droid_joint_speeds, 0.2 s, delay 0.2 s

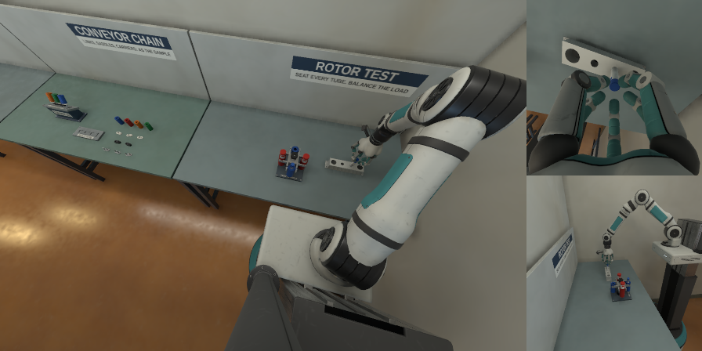R joints 18 42 102 0 36 106, 568 -164 949, 0 0 -100, -56 -83 0, 31, tips 0 -24 147, 22 -7 147, 14 19 146, -14 19 147, -22 -7 146. Torso joints 799. Base. Camera 1 200 1724, 41 10 -90, 24 -97 0

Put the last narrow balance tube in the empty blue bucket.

[0.00, 0.04, -0.01, 0.00, -0.03, 0.00, 0.89, 0.000, 0.016, 0.000, -0.012, 0.007, 0.001, -0.007, -0.009, 0.001, 0.007, -0.015, 0.001, 0.010, 0.004, 0.001, 0.000, 0.000, 0.000, 0.00]
